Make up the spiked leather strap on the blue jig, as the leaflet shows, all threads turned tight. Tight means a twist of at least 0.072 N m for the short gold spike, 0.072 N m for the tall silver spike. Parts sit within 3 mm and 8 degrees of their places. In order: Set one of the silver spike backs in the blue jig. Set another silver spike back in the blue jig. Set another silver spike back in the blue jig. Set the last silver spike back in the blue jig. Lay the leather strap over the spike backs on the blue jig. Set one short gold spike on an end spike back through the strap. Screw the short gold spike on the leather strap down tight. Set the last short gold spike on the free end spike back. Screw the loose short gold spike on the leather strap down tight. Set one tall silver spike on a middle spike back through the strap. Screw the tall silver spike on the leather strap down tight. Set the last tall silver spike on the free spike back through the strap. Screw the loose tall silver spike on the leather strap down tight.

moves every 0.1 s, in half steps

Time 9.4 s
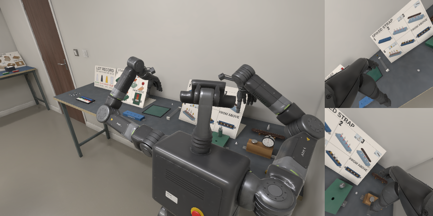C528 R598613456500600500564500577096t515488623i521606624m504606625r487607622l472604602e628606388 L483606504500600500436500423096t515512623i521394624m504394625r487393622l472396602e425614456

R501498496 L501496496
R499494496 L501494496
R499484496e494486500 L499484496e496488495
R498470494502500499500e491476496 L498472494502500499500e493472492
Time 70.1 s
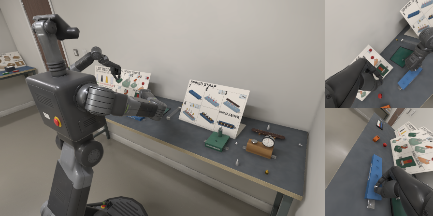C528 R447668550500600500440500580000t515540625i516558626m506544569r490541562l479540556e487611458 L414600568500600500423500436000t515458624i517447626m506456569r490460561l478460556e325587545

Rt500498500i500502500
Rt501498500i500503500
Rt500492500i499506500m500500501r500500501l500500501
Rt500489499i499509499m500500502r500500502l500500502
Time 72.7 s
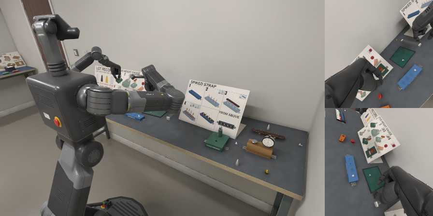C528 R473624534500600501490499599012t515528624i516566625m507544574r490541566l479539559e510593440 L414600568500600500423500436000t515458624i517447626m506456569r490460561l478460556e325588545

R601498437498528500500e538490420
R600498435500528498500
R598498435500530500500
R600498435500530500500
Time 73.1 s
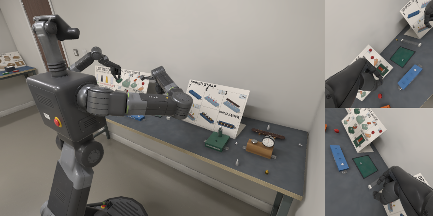C528 R493624522500600501509499600012t515528624i516566625m507544574r490541566l479539559e517592425 L414600568500600500423500436000t515458624i517447626m506456569r490460561l478460556e325588545

R601498437498528500500
R599500439498528500500
R601500437500530500500
R599498437500530500500e508484433
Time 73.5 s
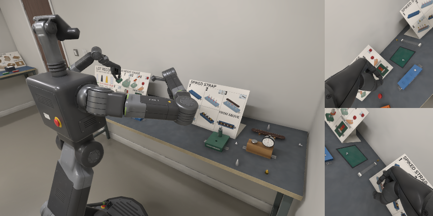C528 R513624511499600500529500596012t515528624i516566625m507544574r490541566l479539559e520591411 L414600568500600500423500436000t515458624i517447626m506456569r490460561l478460556e325588545

R599496437500530498500e505482439
R599498437500528498500e502484446
R601500437500528500500e500486447
R599500437500530500500
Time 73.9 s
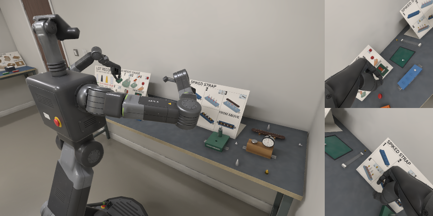C528 R533624499500600500547500589012t515528624i516566625m507544574r490541566l479539559e520587399 L414600568500600500423500436000t515458624i517447626m506456569r490460561l478460556e325588545

R601498437500530500500
R599498437500530500500
R599496437500528500500
R598498435500530498500
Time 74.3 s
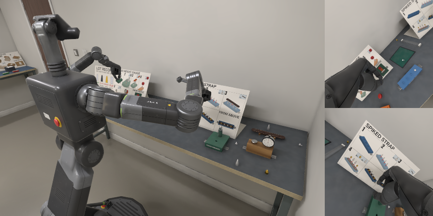C528 R553624487499600501563500577012t515528624i516566625m507544574r490541566l479539559e520585392 L414600568500600500423500436000t515458624i517447626m506456569r490460561l478460556e325588545

R598498435500530498500
R599498437500530498500
R597498438500528500500
R597500439500530500500e502488502
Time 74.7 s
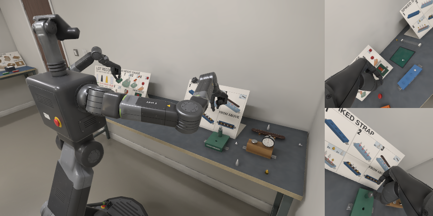C528 R572624475499600500577500564012t515528624i516566625m507544574r490541566l479539559e520584389 L414600568500600500423500436000t515458624i517447626m506456569r490460561l478460556e325588545

R595510440500530498500e501496506
R591522441500530498500e503502516
R580548447500528498500
R568572456500530498500
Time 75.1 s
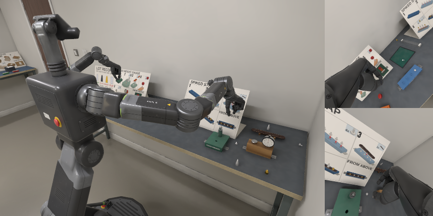C528 R591629464499600501588500547012t515528624i516566625m507544574r490541566l479539559e520584391 L414600568500600500423500436000t515458624i517447626m506456569r490460561l478460556e325587545

R547596471500530498500
R529608481500530498500
R512612491500528498500
R503610497500528498500
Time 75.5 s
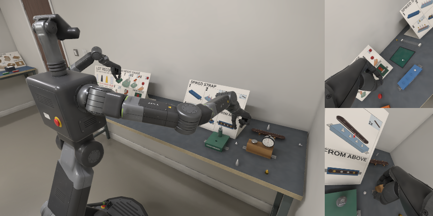C528 R599649460499600500596500529012t515528624i516566625m507544574r490541566l479539559e519592397 L414600568500600500423500436000t515458624i517447626m506456569r490460561l478460556e325587545

R498596500500524500500
R496578501500518500500
R496552499500510498500
R496530501
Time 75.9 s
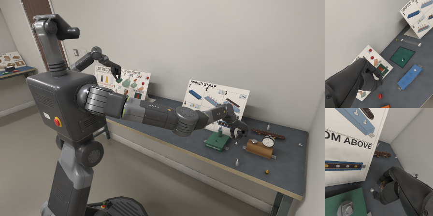C528 R599665460499600500599501516012t515528624i516566625m507544574r490541566l479539559e517599404 L414600568500600500423500436000t515458624i517447626m506456569r490460561l478460556e325587545

hold
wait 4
R498498498
hold
hold
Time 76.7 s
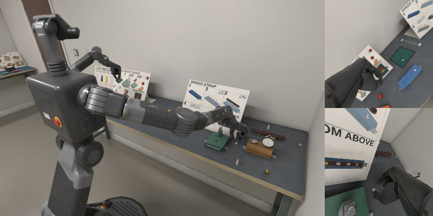C528 R598667460500600500599500516012t515528624i516566625m507544574r490541566l479539559e517599404 L414600568500600500423500436000t515458624i517447626m506456569r490460561l478460556e325587545

hold
hold
R496496501
hold
R496496501
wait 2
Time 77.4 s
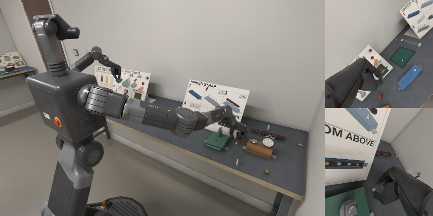C528 R598667460500600500599500516012t515528624i516566625m507544574r490541566l479539559e517599404 L414600568500600500423500436000t515458624i517447626m506456569r490460561l478460556e325587545

R498508498t500501500
R499516496t500504499i500498499m500500499r500500499l500500499
R499522496t500502500i500499500m500500501r500499500l500499500
R499518496m499500500
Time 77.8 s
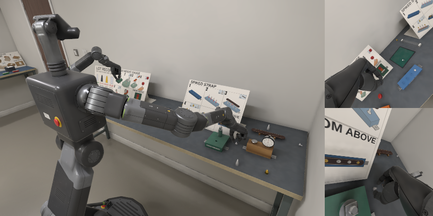C528 R598670460500600500599500516008t515531624i516564625m507544574r490540565l479539559e517601405 L414600568500600500423500436000t515458624i517447626m506456569r490460561l478460556e325587545

R499512496t500501500i500499500m500500499r500500499l500500499
R497506497t500502500i500498500m500500497r500501498l500501498
Rt500499500i499501500m500500501r500500501l500500501
Rt500502500i500499500m500499500r500500501l501500500
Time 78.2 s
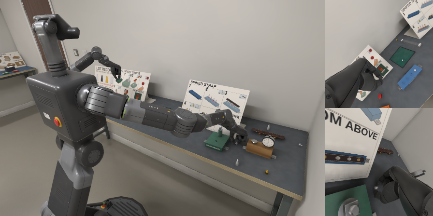C528 R598672459500600500599500516007t515531624i516563625m506544572r490540564l478539558e516602406 L414600568500600500423500436000t515458624i517447626m506456569r490460561l478460556e325587545

Rt500499500m500500502r500500502l500500501
Rt500503500i500498500m499500500r500500499
Ri500498500m500500498r500500498l500500499
Rt500499500i499500500m500500501r500500501l501500501
Rr500500501
Rl500500501
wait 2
R500496500t500504500i500496500
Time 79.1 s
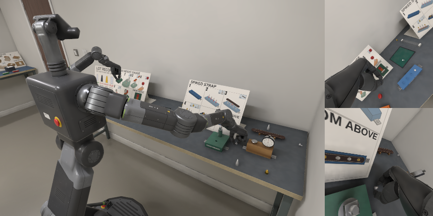C528 R598672459500600500599500516007t515531624i515563625m506543574r490540566l478539560e516602406 L414600568500600500423500436000t515458624i517447626m506456569r490460561l478460556e325587545

hold
Rt500504500
Rt500503500i501496500
Rt500503500i501496500
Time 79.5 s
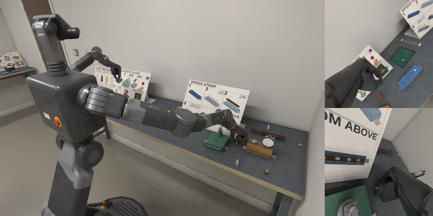C528 R599672460500600500599500516001t515535624i516559625m506543574r490540566l478539560e516602406 L414600568500600500423500436000t515458624i517447626m506456569r490460561l478460556e325587545

R498498498t500503500i501496500
Rt500503500i500496500
Rt500504500i500496500
Rt500499500
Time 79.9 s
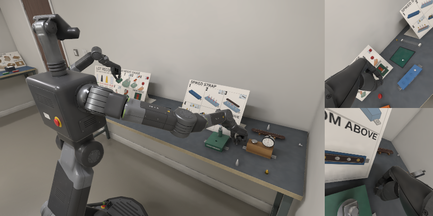C528 R599672459500600500599500516000t515538624i516555626m506543574r490540566l478539560e516602406 L414600568500600500423500436000t515458624i517447626m506456569r490460561l478460556e325587545

Rt500503499i500497499m500500499r500500499l501500499
Rm500500497r500500498l501500498
R498486498t500506499i500497499r500500497l501500497e507490496
R498464498500498500500m500500497e509478484
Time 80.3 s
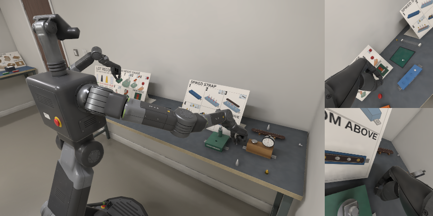C528 R599672460500600500599500516000t515538624i516554626m506543572r490540564l479539558e516601406 L414600568500600500423500436000t515458624i517447626m506456569r490460561l478460556e325587545

R494432501500490500500i501496499m500500498r500501498l500501498
R489404505500480500500t501504499m500500498
R474392514500472500500
R458392524500470500500
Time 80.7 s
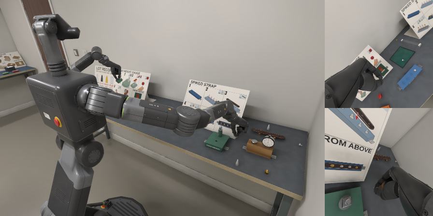C528 R597656461500600500596500527000t515539625i517554626m506543570r490541562l479540556e519594398 L414600568500600500423500436000t515458624i517447626m506456569r490460561l478460556e325587545

R439410538500468500500
R419434549500468502500
R404458558500468502500
R401480561500468502500
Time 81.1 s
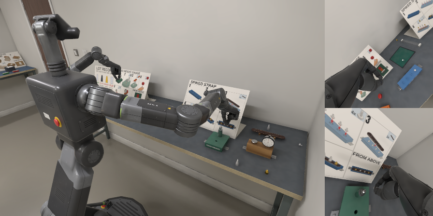C528 R583643469500600500589500546000t515539625i517554626m506543569r490541562l479540556e519590390 L414600568500600500423500436000t515458624i517447626m506456569r490460561l478460556e325587545

R397492564500468500500e501494496
R397498562500468500500e500500500
R395498562500468500500e502502510
R397498562500470502500
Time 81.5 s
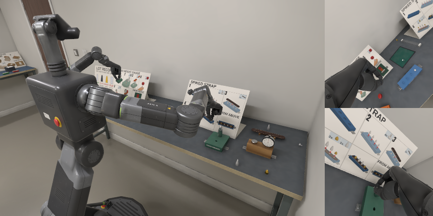C528 R563642481501600500577500564000t515539625i517554626m506543569r490541562l479540556e519590390 L414600568500600500423500436000t515458624i517447626m506456569r490460561l478460556e325588545

R397496564500470502500
R397496564500468502500
R397498562500468500500
R398498559500468500500
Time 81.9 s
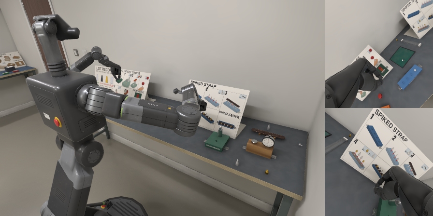C528 R543642493500600500562500579000t515539625i517554626m506543569r490541562l479540556e519592395 L414600568500600500423500436000t515458624i517447626m506456569r490460561l478460556e325588545

R397498562500468502500
R399498561500470502500
R397498562500470500500e498512554
R397498562500470500500e497510558
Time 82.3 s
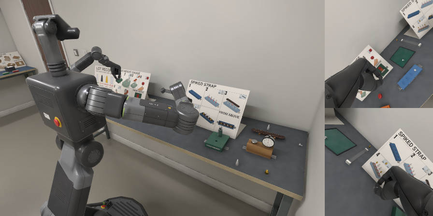C528 R523642505500600500544500590000t515539625i517554626m506543569r490541562l479540556e518595404 L414600568500600500423500436000t515458624i517447626m506456569r490460561l478460556e325588545

R399496561500468500500
R399498561500468502500
R399498561502468500500
R399498561502468500500
